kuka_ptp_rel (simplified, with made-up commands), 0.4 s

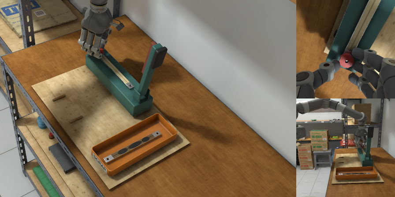R joints -24 72 -61 84 46 76 118, 679 -129 104, 0 0 -100, -99 15 0, 25, tips 0 -23 176, 30 21 177, 0 24 179, -30 18 177. Torso joints 872. Base. Camera -392 -663 1086, 67 19 -72, 38 -92 11

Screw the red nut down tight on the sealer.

PTP_REL {A1 4.06, A2 -6.49, A3 9.17, A4 1.91, A5 -6.38, A6 -8.06, A7 -41.58}
GRIP(33.3)
SET_thumb({thumb_x 0.0, thumb_y -4.1, thumb_z 0.1})
SET_index({index_x 0.0, index_y 4.3, index_z 1.0})
SET_middle({middle_x 0.0, middle_y 0.6, middle_z 0.0})
SET_ring({ring_x 0.0, ring_y 5.0, ring_z 1.0})
